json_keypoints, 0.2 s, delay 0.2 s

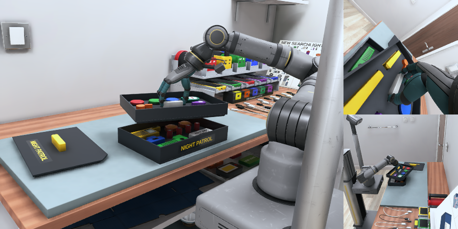R 408 39 134, 16 -6 -98, 42 91 1, 48, tips 13 9 105, 19 77 105, 3 61 105. Base. Camera -229 650 360, 69 -66 -29, -68 -73 4
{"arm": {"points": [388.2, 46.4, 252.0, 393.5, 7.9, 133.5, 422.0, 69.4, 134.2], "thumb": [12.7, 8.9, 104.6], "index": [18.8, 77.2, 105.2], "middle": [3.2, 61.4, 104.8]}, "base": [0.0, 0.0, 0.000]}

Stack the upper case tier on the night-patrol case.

{"arm": {"points": [359.9, 47.2, 243.8, 379.2, 20.7, 125.3, 382.9, 73.6, 126.0], "thumb": [15.2, 39.7, 97.7], "index": [16.9, 48.0, 101.3], "middle": [3.4, 61.6, 104.9]}, "base": [0.0, -0.1, 0.000]}
